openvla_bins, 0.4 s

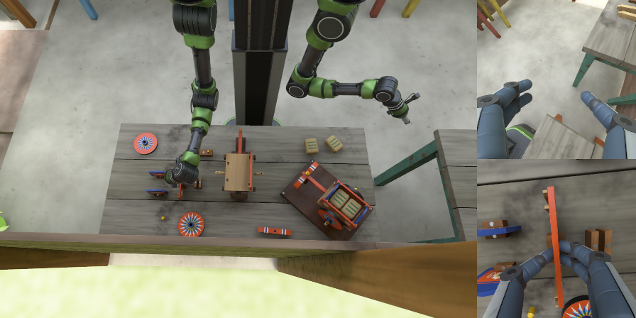R -271 104 1295, 2 22 97, 100 1 -2, 2, tips 0 -9 144, 12 10 146, -12 10 146. L 713 -214 1207, 57 -6 82, 40 89 -21, 73, tips 0 46 145, 12 -45 146, -12 -44 146. Base. Camera 1302, -2 -35 -94

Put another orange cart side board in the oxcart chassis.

132 115 96 106 144 146 0 128 128 128 128 127 128 128 128 128 128 128 128 128 128 128 149 128 128 128 128 128 128 128 128 128 128 128 128
